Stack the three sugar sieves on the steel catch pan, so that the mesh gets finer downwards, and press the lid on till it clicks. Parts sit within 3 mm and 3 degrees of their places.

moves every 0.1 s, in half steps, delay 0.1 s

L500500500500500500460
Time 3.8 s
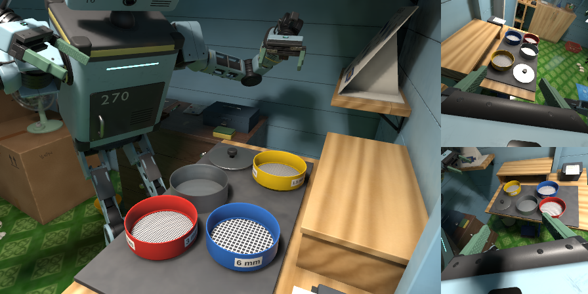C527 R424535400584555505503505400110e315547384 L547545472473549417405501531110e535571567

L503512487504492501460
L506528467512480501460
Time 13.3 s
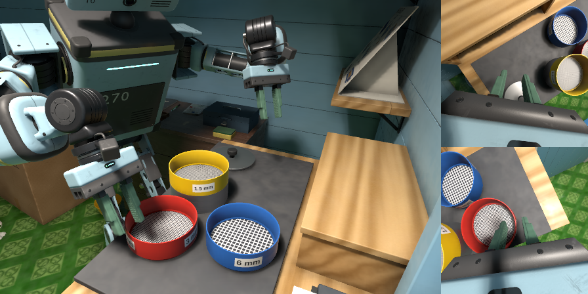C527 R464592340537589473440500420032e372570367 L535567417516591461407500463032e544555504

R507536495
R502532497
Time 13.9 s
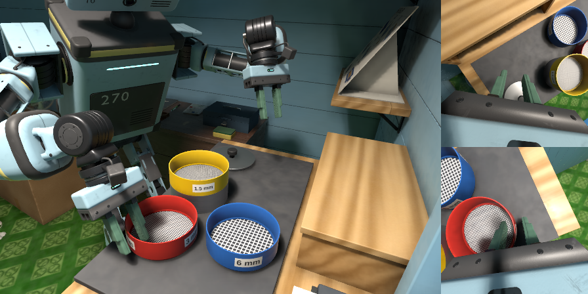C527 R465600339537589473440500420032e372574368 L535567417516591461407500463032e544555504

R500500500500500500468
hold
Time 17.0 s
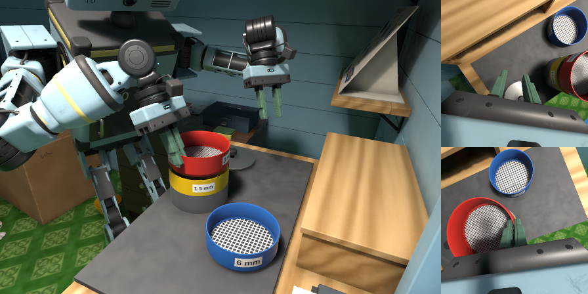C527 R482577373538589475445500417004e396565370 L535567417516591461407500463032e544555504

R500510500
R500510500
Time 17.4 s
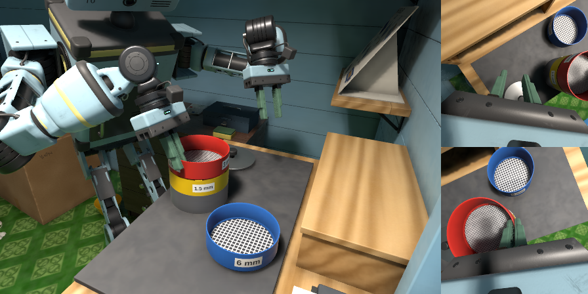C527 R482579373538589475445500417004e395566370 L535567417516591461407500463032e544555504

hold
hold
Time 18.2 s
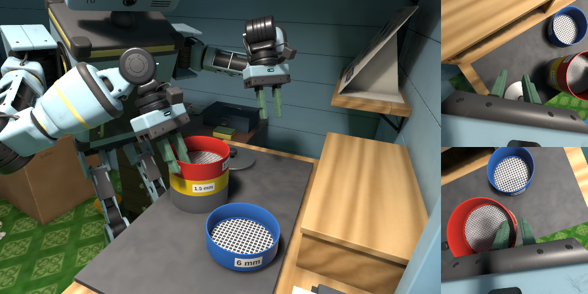C527 R482579373538589475445500417030e395566370 L535567417516591461407500463032e544555504

R510454480e505450491
R526470451500504500500e509454495
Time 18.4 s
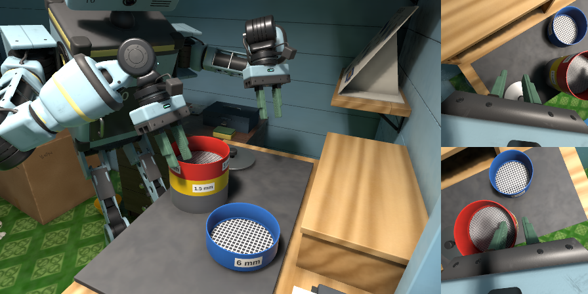C527 R483574372538589475445500417032e396564370 L535567417516591461407500463032e544555504

R537496427500506500500
R544520418498508499500
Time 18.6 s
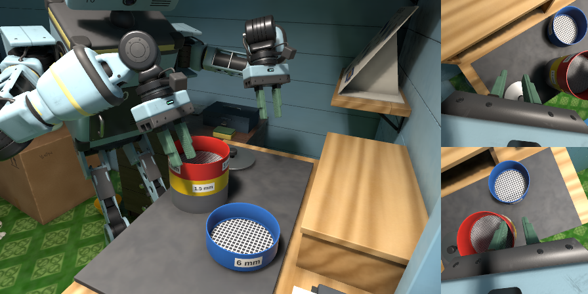C527 R486572366538589474443500418032e396558369 L535567417516591461407500462032e544555504

R544538418497508498500
R543542419497506498500
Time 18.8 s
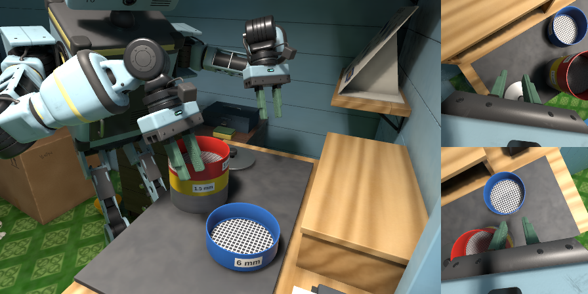C527 R491575357537589473441500420032e399557370 L535567417516591461407500462032e544555504

R538544423497506498500
R535544433497506498500
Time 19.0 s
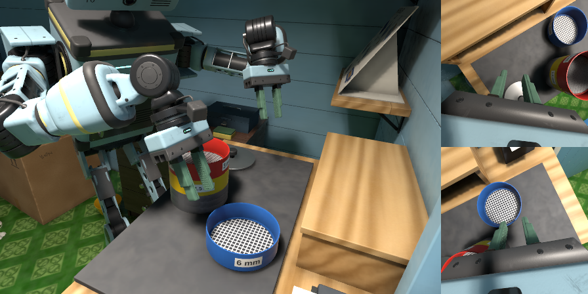C527 R496580348537588471439500421032e402558371 L535567417516591461407500462032e544555504

R529542447497506498500
R521536461
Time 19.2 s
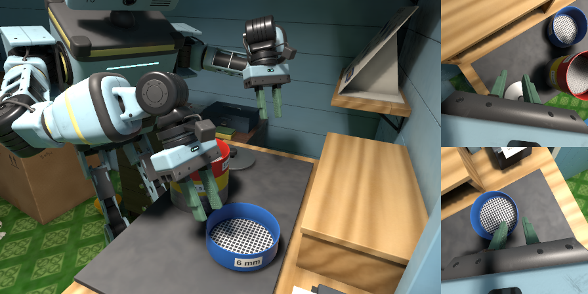C527 R499584341537588470437500422032e406558373 L535567417516591461407500462032e544555504

R511526476498502499500
R506514489
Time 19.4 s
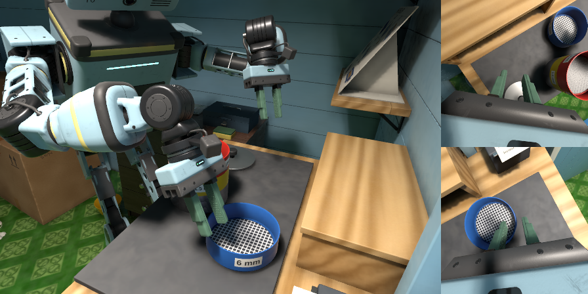C527 R501588337537588469436500423032e408558374 L535567417516591461407500462032e544555504

R501504498
hold
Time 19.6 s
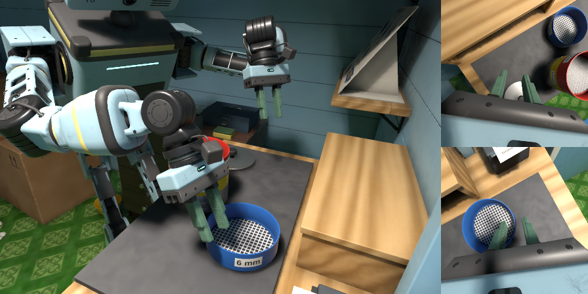C527 R502589336537588469436500423032e409559375 L535567417516591461407500463032e544555504

hold
R507518495
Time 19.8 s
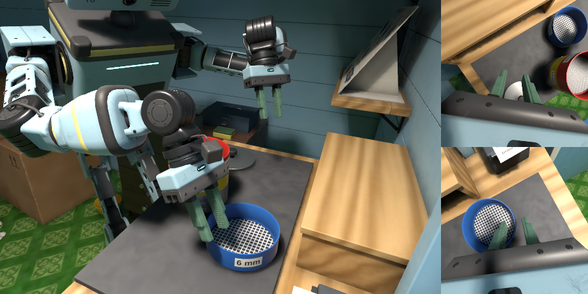C527 R501589337537588469436500423032e409559374 L535567417516591461407500463032e544555504

R513534493
R512540494
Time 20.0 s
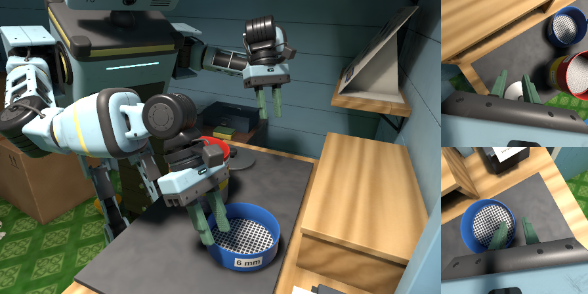C527 R502591336537588469436500423032e410559375 L535567417516591461407500463032e544555504

R508536496
R503532500
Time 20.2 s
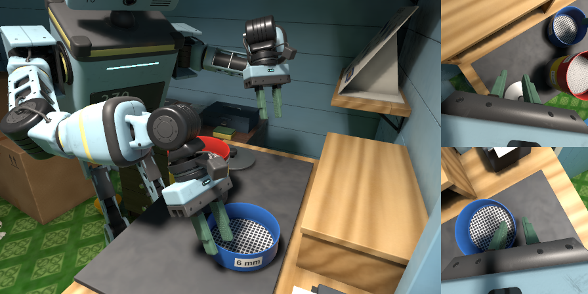C527 R504596335537588469436500423032e411561376 L535567417516591461407500462032e544555504

R500526500
hold
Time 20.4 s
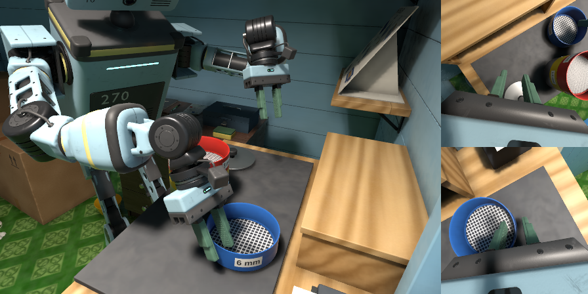C527 R504599335537588469436500423032e411562376 L535567417516591461407500463032e544555504

hold
R500500500500502500468
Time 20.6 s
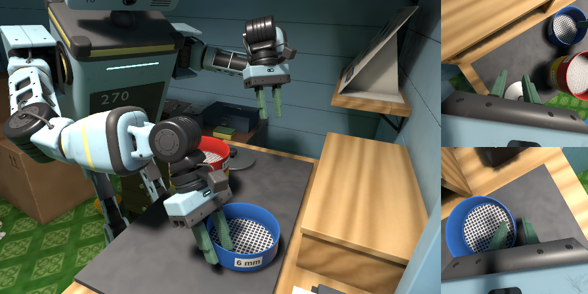C527 R504600335537588469436500423032e411563377 L535567417516591461407500463032e544555504

hold
R500500500500500500500
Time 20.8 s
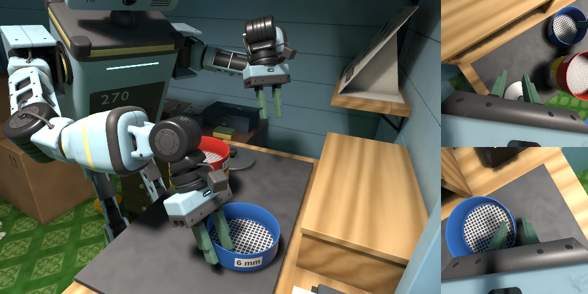C527 R504600335537588469435500424025e411563377 L535567417516591461407500463032e544555504

hold
hold
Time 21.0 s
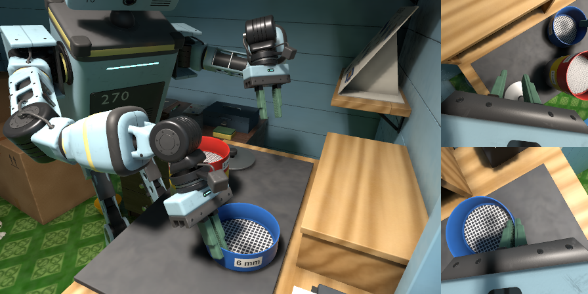C527 R504600335537588469435500424004e411563377 L535567417516591461407500463032e544555504

hold
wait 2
R498474503
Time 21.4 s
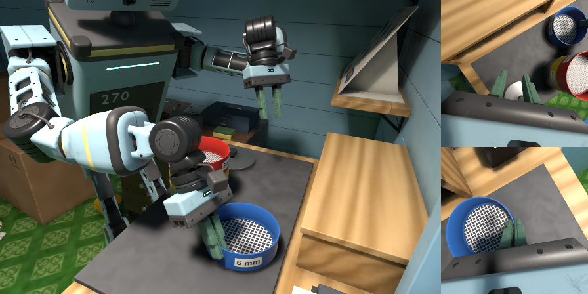C527 R504600335537588469435500424004e411563377 L535567417516591461407500463032e544555504

R495444506
R495418509500498500500
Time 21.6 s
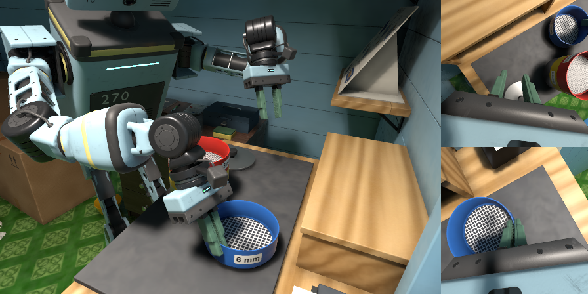C527 R503596336537588468435499424004e411562376 L535567417516591461407500463032e544555504

R496410512
R494402513501496498500
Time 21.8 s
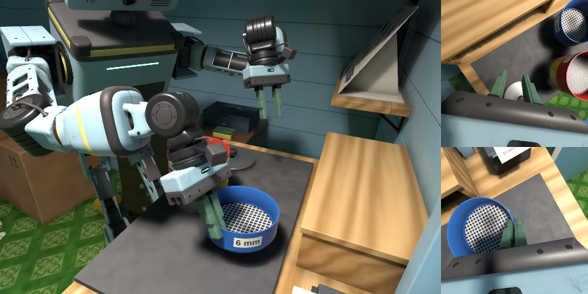C527 R503587337537588469436499423004e411559375 L535567417516591461407500463032e544555504

R491402518501494498500
R482410532
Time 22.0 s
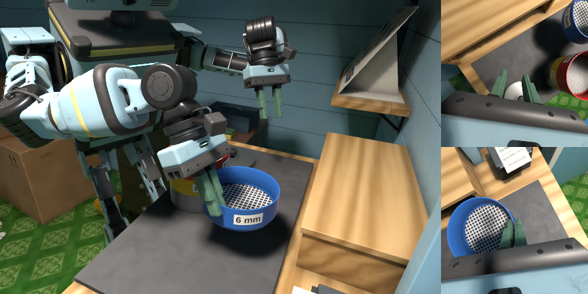C527 R502576338538587469437500422004e411553374 L535567417516591461407500463032e544555504

R473420550500496500500
R464444566500494500500
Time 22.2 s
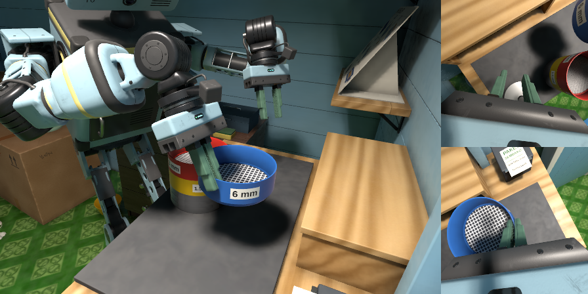C527 R500566343538587470439500421004e409549373 L535567417516591461407500463032e544555504

R456466578502494501500
R451482584502494501500
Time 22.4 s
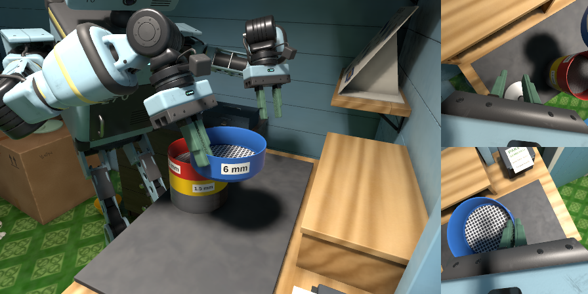C527 R495561350539587470440499420004e406548372 L535567417516591461407500463032e544555504

R450494586503496500500
R455506577503496500500
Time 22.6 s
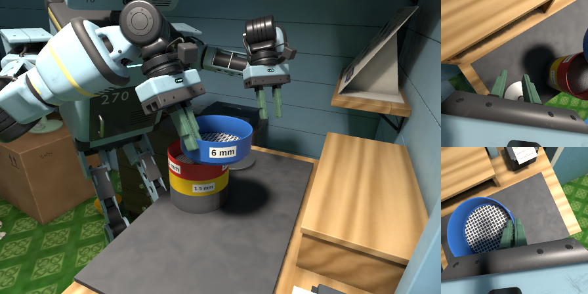C527 R490559360540587471442499418004e402549370 L535567417516591461407500463032e544555504

R462512567502496501500
R473524547502496501500e478504493
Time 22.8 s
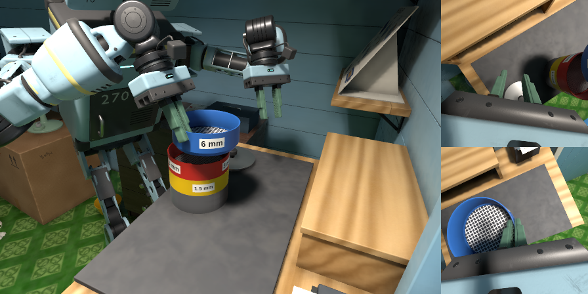C527 R485560368540587472443500418004e399551369 L535567417516591461407500463032e544555504

R485530529e478504493
R493522512
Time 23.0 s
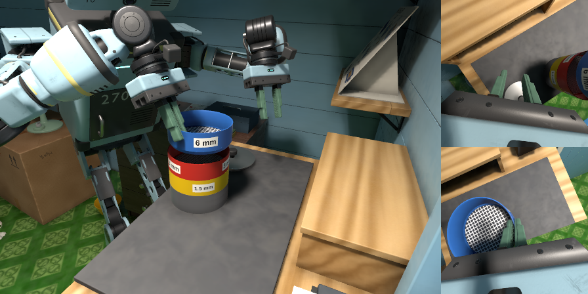C527 R482562372540587472444499417004e396551368 L535567417516591461407500463032e544555504

hold
hold
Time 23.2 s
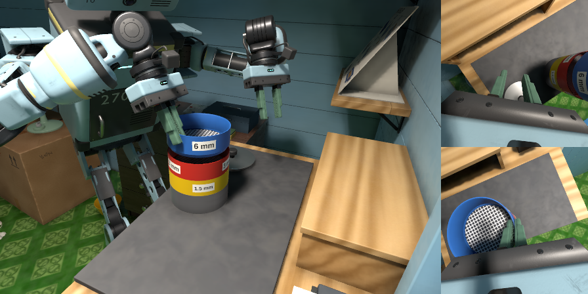C527 R482564373540587473444499417004e395552368 L535567417516591461407500463032e544555504

R502500501
hold
hold
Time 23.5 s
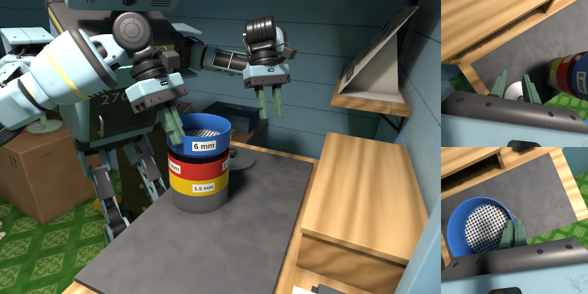C527 R482564373540587473445500417004e395552368 L535567417516591461407500463032e544555504

R500506500503500500500
R500512500
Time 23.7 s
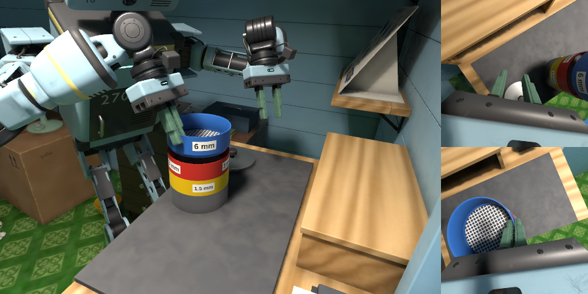C527 R482564373540587473445500417004e395552368 L535567417516591461407500463032e544555504

R500514500
R500514500
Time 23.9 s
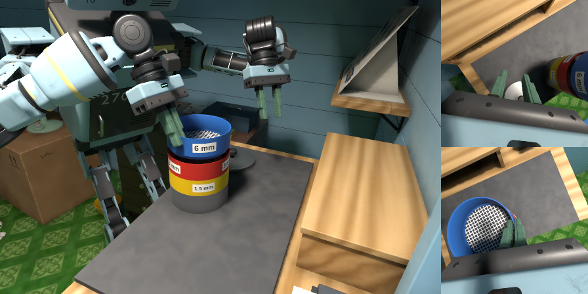C527 R482566373540588474444500417004e394553368 L535567417516591461407500463032e544555504

R500512500
R500510500
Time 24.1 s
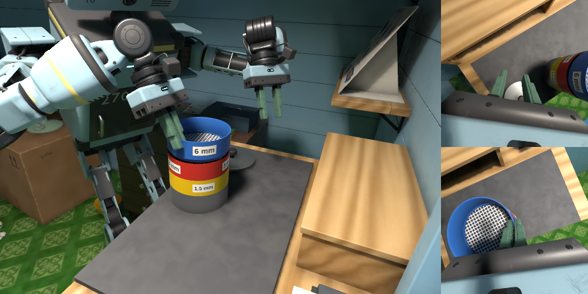C527 R482567373540588474445500417004e394554368 L535567417516591461407500463032e544555504

R500510500
R500508500
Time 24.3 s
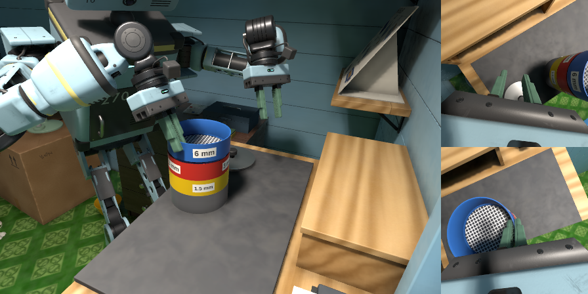C527 R482569373540588474445500417004e394555368 L535567417516591461407500463032e544555504

hold
hold
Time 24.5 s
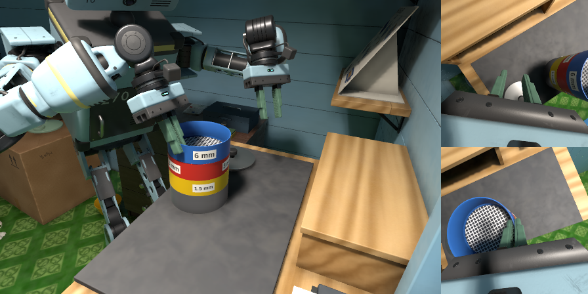C527 R482570373540588474445500417004e394555368 L535567417516591461407500463032e544555504

hold
R500502500502500501520 L483514512500502500522
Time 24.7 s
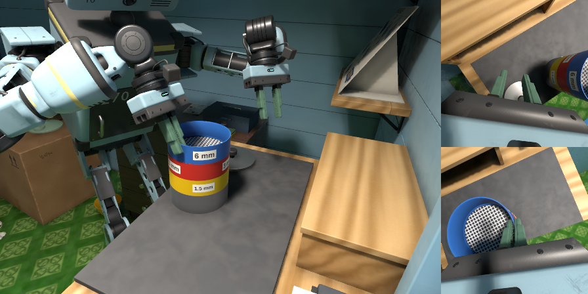C527 R482570373540588474444501417004e394555368 L535567417516591461407500463032e544555504

R500498500500500500528 L466528524500506500500
R497476500 L456540534498508499500
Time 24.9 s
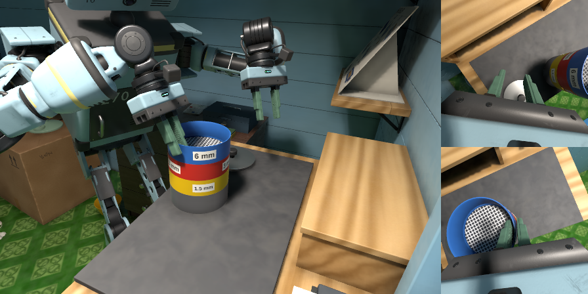C527 R482570373540588474444501417019e394555368 L532569419515591461407500464046e544556505

R491454495 L449546539498508499500
R474448485500502503500 L444552542499510502500
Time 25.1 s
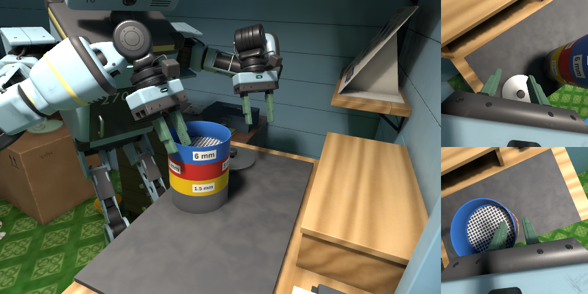C527 R482566373541588474445501417032e394554367 L527574423515590460406500467054e544559508

R453450473502504504500e466458488 L444554542499510502500
R436454462502506504500e446454485 L450552537500510500500
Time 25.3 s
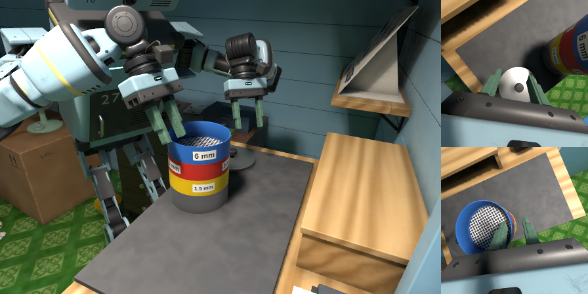C527 R478561371539588474444500417032e393551367 L521580428513590458405500470054e544563512

R428460459503508502500e430458485 L456546529500510500500
R425470456503508502500e426460490 L467540522
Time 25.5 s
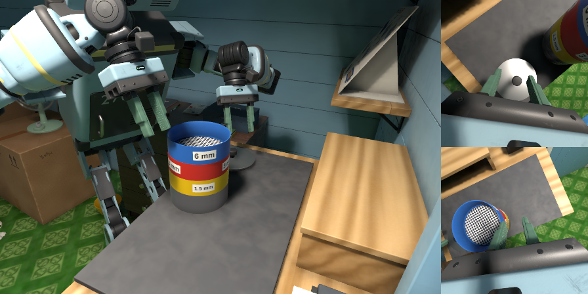C527 R470556367537589473442500419032e387546365 L516585432512590458403500474054e544566515

R427476457502506504500 L478534515500504500500
R433486462502506504500 L489520507
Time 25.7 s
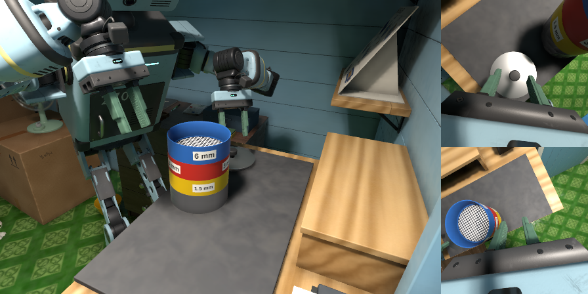C527 R462552362536589473439500421032e378542364 L513589434511590457403500475054e544569518

R442500467502506504500 L498508503
R455512472502504504500
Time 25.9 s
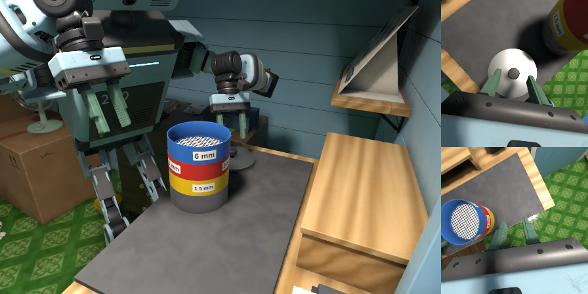C527 R455551358534590473438500422032e372541364 L512591434511590457403500476054e544570519

R468520482
R483514492500502500500
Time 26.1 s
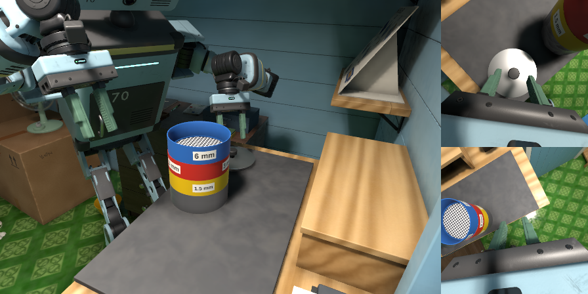C527 R450553355533591473437500423032e367542364 L512591434511590457403500476054e544570519

R496504499500502500500
R500500500
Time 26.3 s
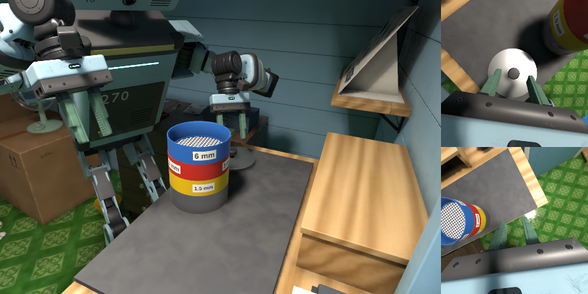C527 R449554355533591473436500423032e364543364 L512591434511590457403500476054e544570519

hold
L500502500
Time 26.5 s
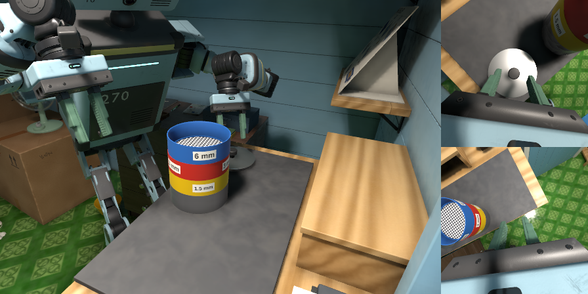C527 R449554355532591473436500423032e364543364 L512591434511590457403500476054e544570519

L501518493
L501536488
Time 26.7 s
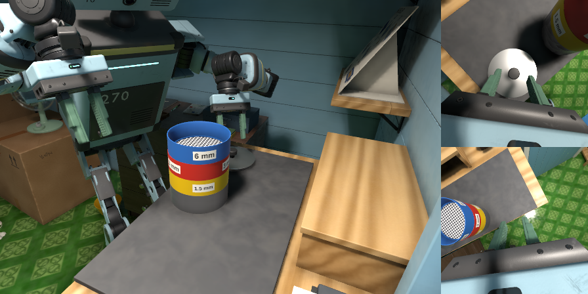C527 R449554355532591473436500423032e365543364 L512592434511590457403500476054e544570519

L501542488
L502538494
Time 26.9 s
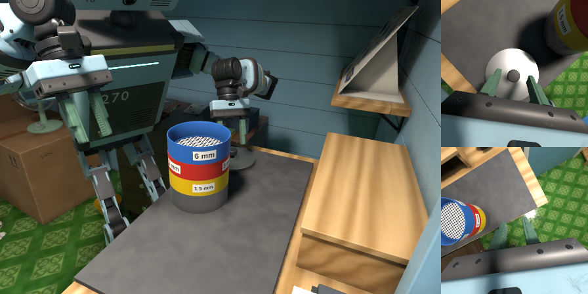C527 R449554355532591473436500423032e365543364 L512596433511590458403500476054e543572519

L500534497
L500524500
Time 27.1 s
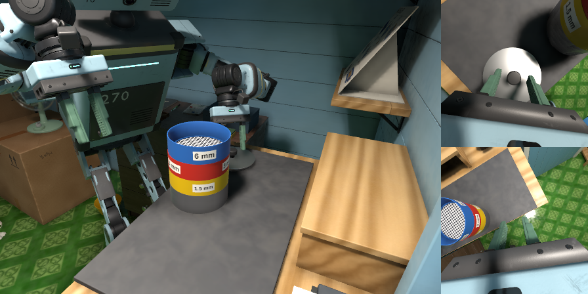C527 R449554355532591473436500423032e365543364 L512600432511590458403500476054e542574519

L500514500
hold
